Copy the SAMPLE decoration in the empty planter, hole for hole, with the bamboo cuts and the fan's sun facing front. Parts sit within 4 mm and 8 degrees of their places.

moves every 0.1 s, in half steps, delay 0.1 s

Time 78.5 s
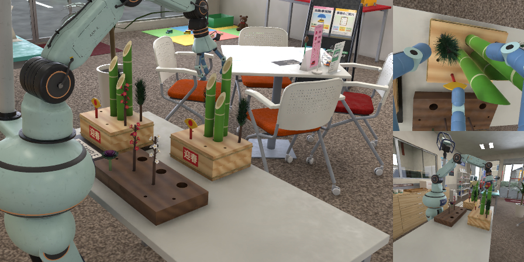C524 R519633707526596500534491407070t500457646i537522646m463521646e447551646

hold
hold
R488500493495492496500t500506500i495497500m505498500
R474498484491482492500t500512500i490494500m510495500
R458494475485470490500t500512500i490494500m510494500
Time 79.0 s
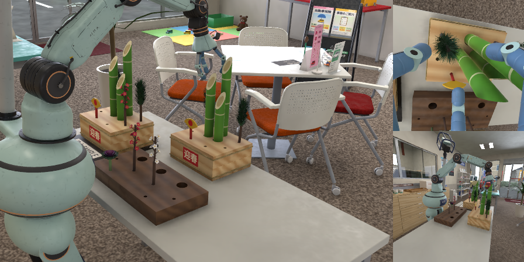C524 R518633707527596499536489408068t500458646i536521646m464521646e446550645

R448494469479462488500t500512500i490494500m510494500
R438496462473456488500t500510500i490494500m510494500
R434500458468452489500t500503499i496497499m504498499
R433504455465452492500t500503500i497498500m503498500
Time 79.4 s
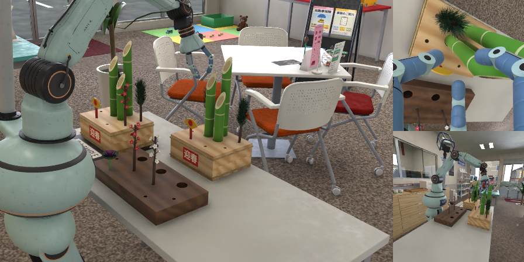C524 R508632700536593494558472423038t500474646i524514646m476514646e437540641

R433508455461452496500t500504499i496498499m504498499
R435510453459454499500t500510497i489494496m511494496
R436514452459456502500t500501500i498499500m502499500
R437518450459456505500t500505499i493496498m506496498
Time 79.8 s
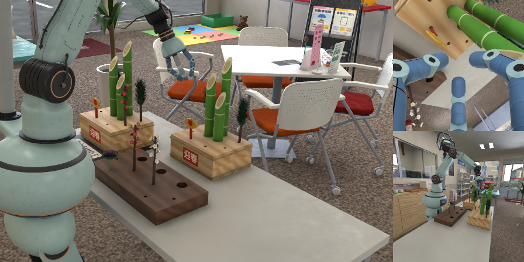C524 R494634689545588484578453460025t500480645i518510645m482510645e427534637

R436522449457456508500t500496502i504502502m496502502
R437524447457458511500i504502502m496502502
R440528447459458515500
R441530448459460518500
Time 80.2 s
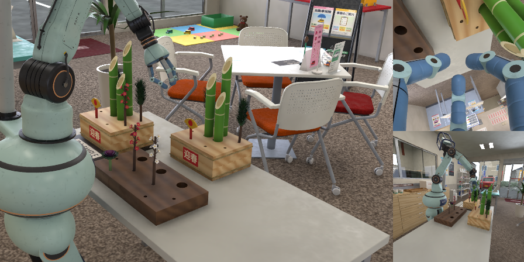C524 R480638678548583472587451504024t500479646i517510646m483510645e422531635

R440532447459460521500
R440536450460460524500
R440540450460460526500
R442546451463462529500
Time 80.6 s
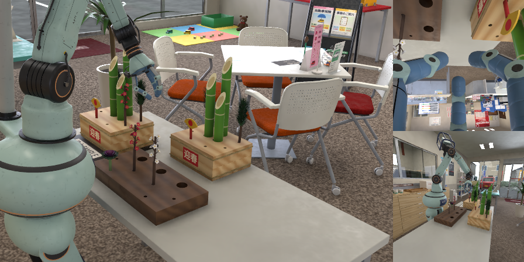C524 R467645666547580463585471544028t500478646i519511647m481511646e418530636

R442552451465462533500
R443558453468462536500
R445566454469462537500
R445576457474462538500
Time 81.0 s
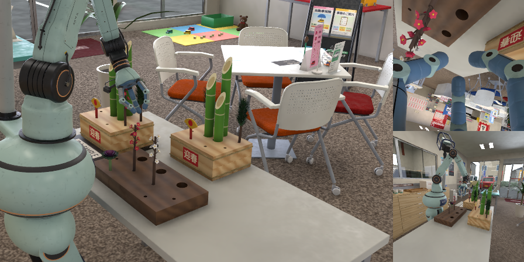C524 R454656655541579454570505571028t500478646i519511647m481511646e417533641

R448582459479464540500
R460578461485468537500
R471572463487472531500
R491560467492482522500
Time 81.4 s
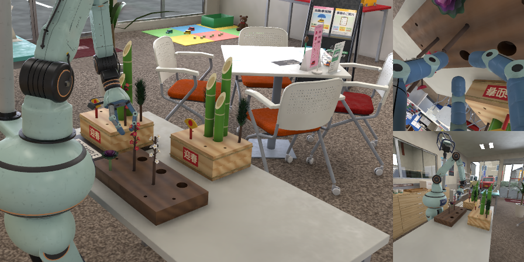C524 R443673646532581450543535583028t500478646i519511647m481511646e419540651

R509548471498492512500
R519538474499496504500
R521530481
R513516490
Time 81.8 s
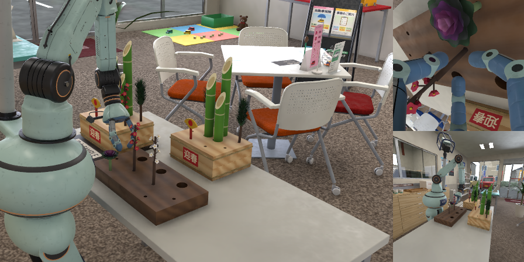C524 R444684639528582449531542585028t500478646i519511647m481511646e425548657

hold
R500500500
hold
R503500500
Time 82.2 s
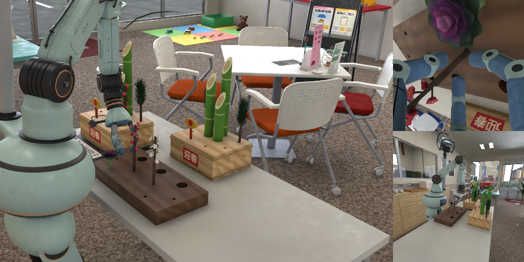C524 R446686638528582449531542585028t500478646i519511647m481511646e427550657

R516504493
R531508484
R534510479
R528510479502500501500
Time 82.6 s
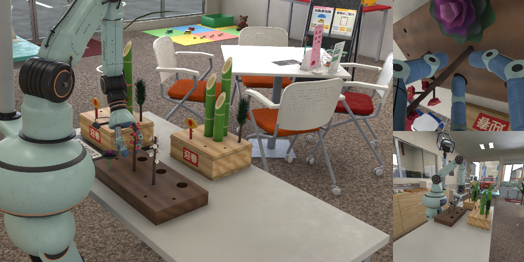C524 R450688636528582449531542585028t500478646i519511647m481511646e430550657

R514506486
hold
hold
hold
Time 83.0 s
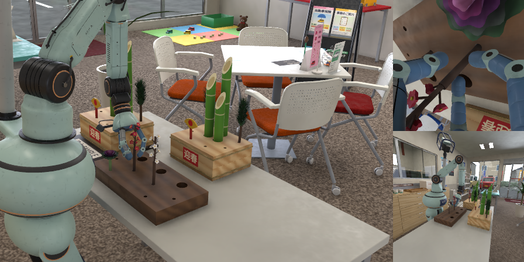C524 R453689634527582450531542585028t500478646i519511647m481511646e434551655

Rt500505500i495497500m505497500
Rt500501499i498499499m502499499
Rt500505498i493496497m507496497
Rt500504500i496498500m504498500
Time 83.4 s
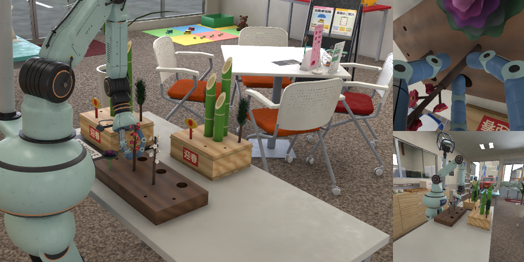C524 R453689634527582450531542585022t500481646i517509646m484509646e433551655

Rt500502501i498499501m502499501
Rt500502502i498499502m501499502
Rt500504501i497498501m503498501
Rt500501500i499500500m501500500
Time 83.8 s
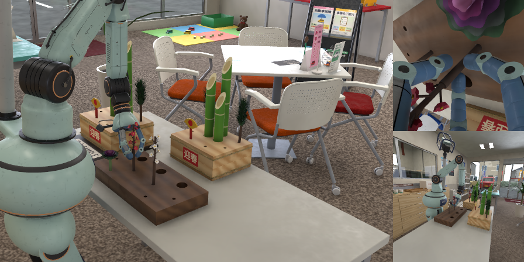C524 R453689634527582450531542585015t500484647i513507647m487508647e433551655

Rt500506497i493496496m507496496
Rt500509495i488493493m512493493
R502496501t500511495i486492492m514492492
R502482501
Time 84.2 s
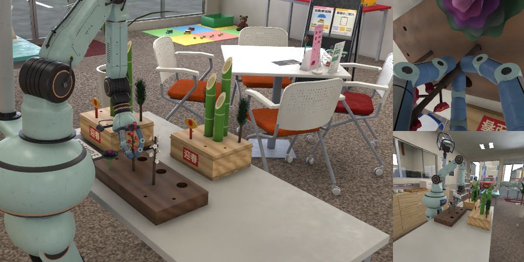C524 R453689634527582450531542585007t500488646i510505645m490506645e433551655

R501466498
R500456497t500508497i489494495m511494495
R500454500t500506497i491495496m509495496
R502448501
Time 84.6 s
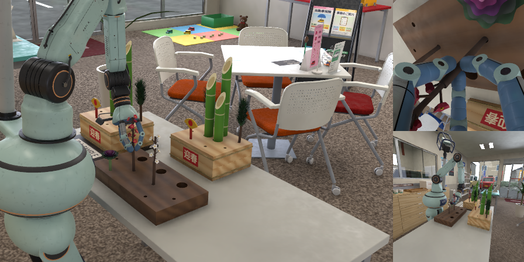C524 R453681634527582450531541586007t500488646i509505646m490506646e431545651

R502442501498504499500t500506497i493496496m508495496
R503442505500520497500t500505498i495497497m507495496
R507448514500540500500
R509468520500554500500i494497497
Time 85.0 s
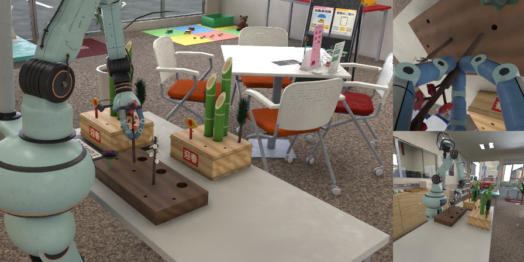C524 R453669634523582448540541582007t500488646i509505646m490506646e427537642

R509490523500562500500i495498497
R510504522500564500500t500504498i495498498m506496497
R513506519503566500500i496499498
R521502512503564500500m505496497
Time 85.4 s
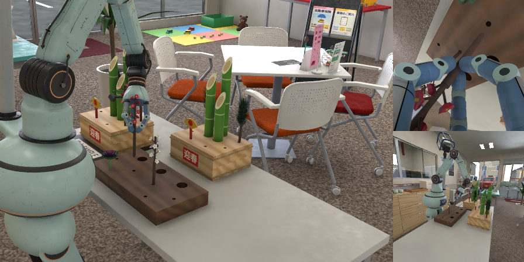C524 R454667639497583444572540556007t500488646i509505646m490506646e432538640

R529494506501564498500t500503498i497499498
R536486501501564498500
R542480496500564500500
R552474491500564500500t500506497i494497497m508495495
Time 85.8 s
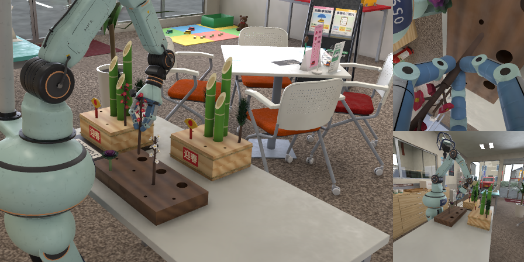C524 R460665641472584453591539516007t500487646i509505645m490506646e442541637

R558468486501564498500t500508496i491496495m511493493
R564462480501564498500t500509496i490495495
R568458478501562498500t500509496m512492493
R573454475500562497500
